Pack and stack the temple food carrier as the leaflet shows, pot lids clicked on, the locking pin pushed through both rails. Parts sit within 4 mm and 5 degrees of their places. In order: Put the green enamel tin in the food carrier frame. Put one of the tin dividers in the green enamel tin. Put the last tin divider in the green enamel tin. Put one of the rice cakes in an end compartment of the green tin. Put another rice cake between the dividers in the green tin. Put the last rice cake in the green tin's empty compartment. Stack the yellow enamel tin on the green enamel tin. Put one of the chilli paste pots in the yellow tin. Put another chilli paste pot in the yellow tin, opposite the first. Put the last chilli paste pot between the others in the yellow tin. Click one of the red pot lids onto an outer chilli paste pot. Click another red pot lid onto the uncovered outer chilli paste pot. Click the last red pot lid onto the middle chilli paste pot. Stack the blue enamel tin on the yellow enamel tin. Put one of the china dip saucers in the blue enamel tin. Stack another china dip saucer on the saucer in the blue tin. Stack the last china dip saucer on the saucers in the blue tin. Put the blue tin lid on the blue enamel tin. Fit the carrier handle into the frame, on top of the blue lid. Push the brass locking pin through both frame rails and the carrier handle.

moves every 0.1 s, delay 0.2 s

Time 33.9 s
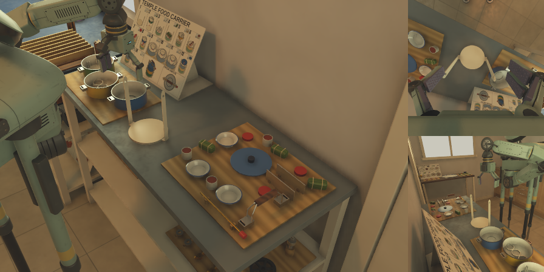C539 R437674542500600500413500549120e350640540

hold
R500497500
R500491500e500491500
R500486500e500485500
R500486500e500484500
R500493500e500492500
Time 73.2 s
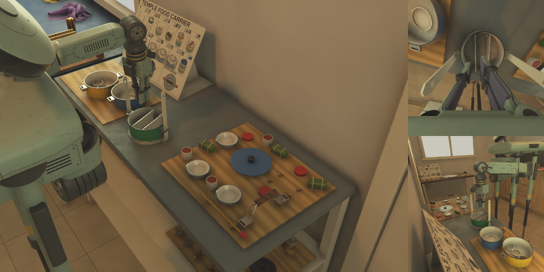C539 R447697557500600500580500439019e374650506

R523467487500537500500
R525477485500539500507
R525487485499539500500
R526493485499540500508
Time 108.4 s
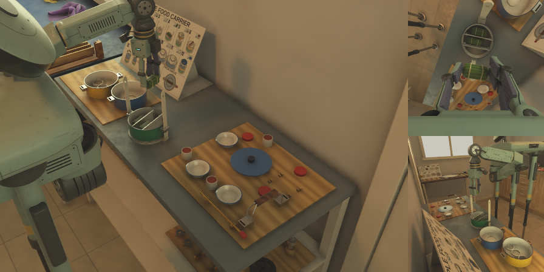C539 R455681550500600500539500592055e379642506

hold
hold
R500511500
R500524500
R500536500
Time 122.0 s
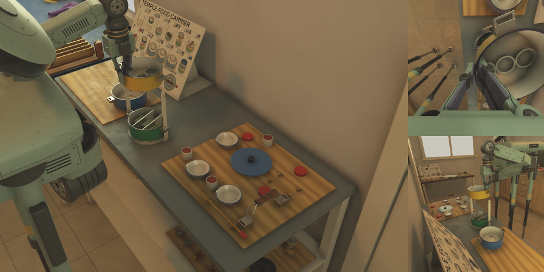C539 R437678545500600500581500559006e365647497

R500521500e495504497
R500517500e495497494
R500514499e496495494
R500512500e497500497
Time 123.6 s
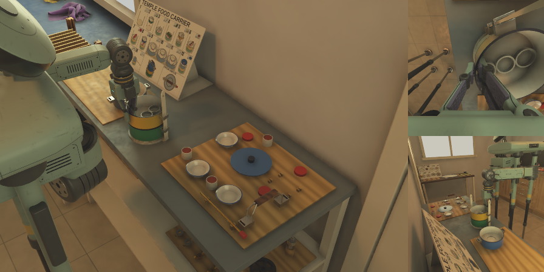C539 R436717545501600501581498559006e359661496

R500500500500500500513
hold
hold
hold
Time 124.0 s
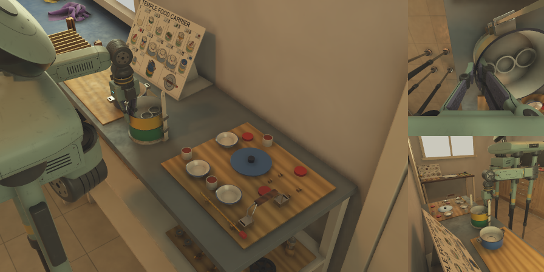C539 R436717545501600501581499558010e359661497

hold
hold
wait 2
R500490500
R500480500
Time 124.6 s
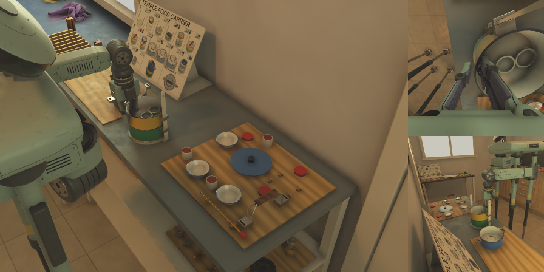C539 R436717545501600501581498559019e359661496

R500473500
R501470499500500500503
R507462497500501501500
R514457493499501501507
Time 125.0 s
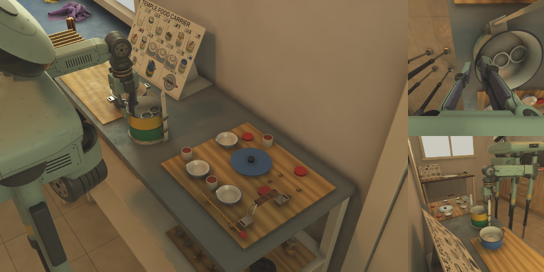C539 R437707545502600501581498558020e360656496

R524457488499501501500
R532464483500502501506
R540471479500502500500e526482513
R543478477499502500508e528488516
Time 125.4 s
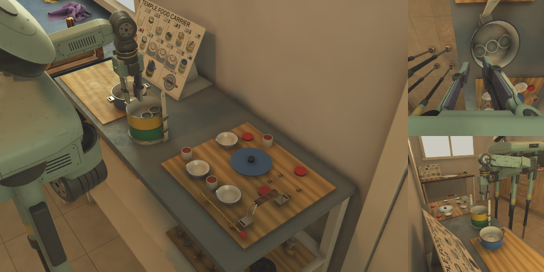C539 R446689540500600501582499557030e367645498

R545484476499502500500e532499523
R547490475500502500508e534500523
R547501475500503500500e534498520
R546511476500503500506
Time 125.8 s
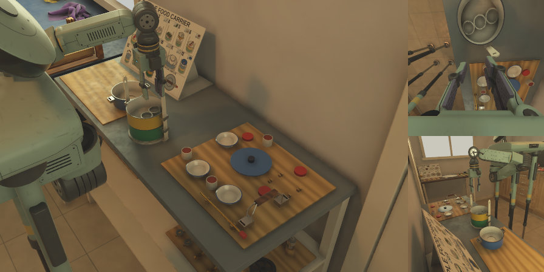C539 R465682530500600501584500554041e380643507

R539526479
R530538484499501499500
R521547489
R512551494500501499500
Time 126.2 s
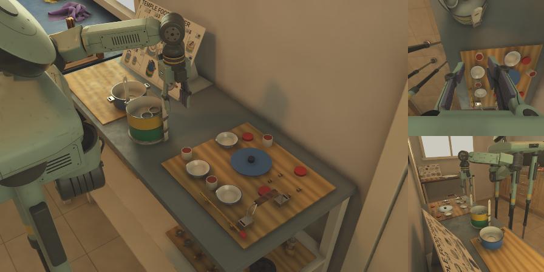C539 R482692521499600500586500552047e393643513

R505553497
R502551499
R500542500e499523507
R499530500e499518505
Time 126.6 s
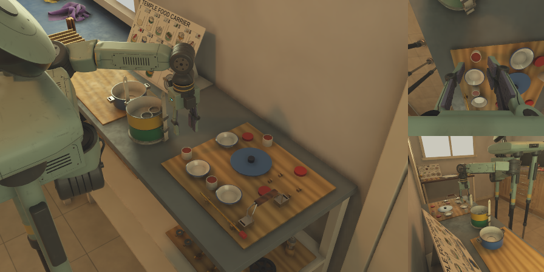C539 R485713519500600500586500551047e395651518

R500516500e499509502
hold
hold
hold
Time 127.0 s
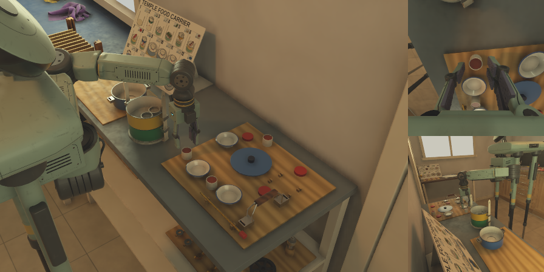C539 R485722519500600500586500551047e395656519

R499510500
R499519500
R499521500
R500516500
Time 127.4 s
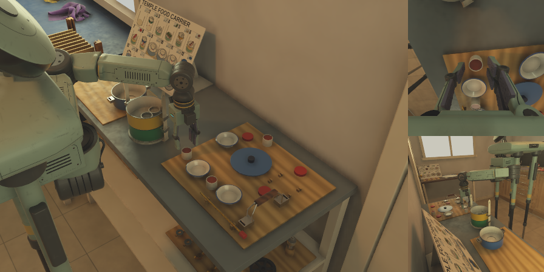C539 R485726519500600500586500551047e395657519

R500509500
hold
hold
R500500500499500500483
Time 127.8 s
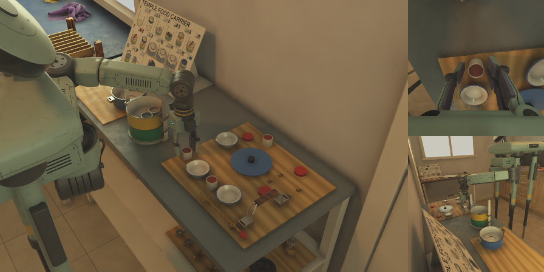C539 R485730520500600500586500551047e395659520

hold
hold
hold
hold
hold
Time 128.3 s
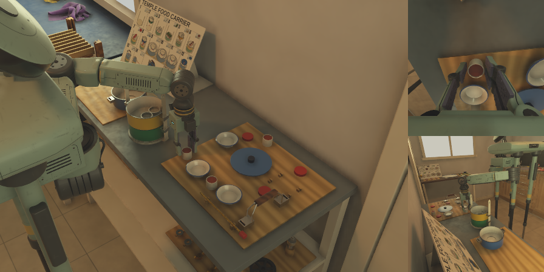C539 R485730520500600499586500551033e395659520

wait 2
R500491500
R500481500
R500472500
R499465500
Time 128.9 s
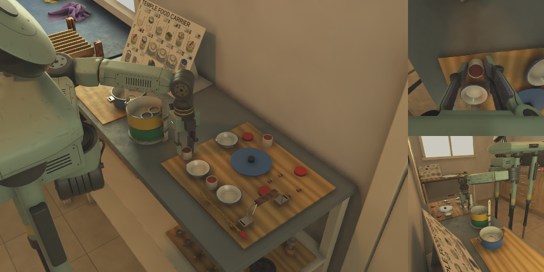C539 R485728520500600500586500551033e395658519

R499456501500501500500
R498449501
R495447503500504500500e497481492
R490447508500507500500e494484492
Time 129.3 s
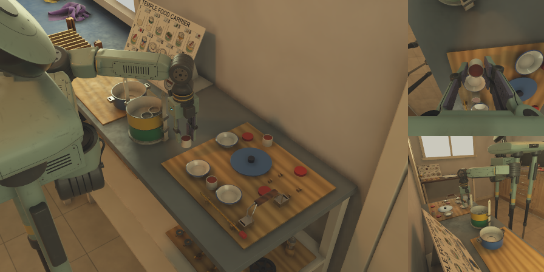C539 R485711520501600500586500550033e394649516

R481452514500512501500e489490492
R474458518500517501500
R467466523500522500500
R461474527500526500500
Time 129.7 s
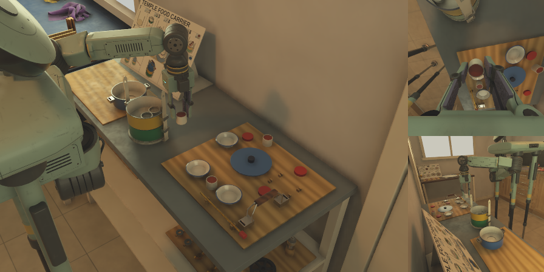C539 R479690524500600500592500539033e389645513

R457484530500528501500e474506489
R456490531500529501500e474502486
R455494531501529501500e475498483
R457496529501528500500e478498484
